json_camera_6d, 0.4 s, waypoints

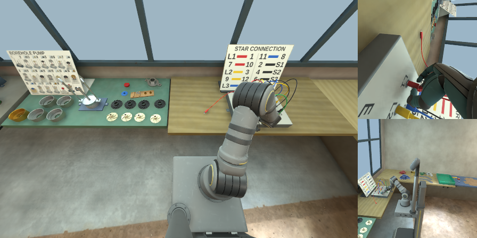R 399 -63 761, 37 -17 91, -87 -42 27, 10, tips 15 23 90, 14 56 92, 5 36 61. Base. Head 0 57. Camera 664, 0 -54 -84
{"arm": {"position": [0.399, -0.063, 0.761], "rotation": [-0.335, 0.893, 0.301, -0.868, -0.416, 0.269], "gripper": 0.010, "thumb": [0.015, 0.023, 0.090], "index": [0.014, 0.056, 0.092], "middle": [0.005, 0.036, 0.061]}, "base": [0.000, 0.000, 0.000], "head": [-0.002, 0.999]}

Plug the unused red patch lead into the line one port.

{"arm": {"position": [0.399, -0.064, 0.766], "rotation": [-0.335, 0.894, 0.299, -0.868, -0.416, 0.271], "gripper": 0.002, "thumb": [0.015, 0.027, 0.090], "index": [0.016, 0.048, 0.092], "middle": [0.005, 0.036, 0.062]}, "base": [0.000, 0.000, 0.000], "head": [-0.003, 0.999]}
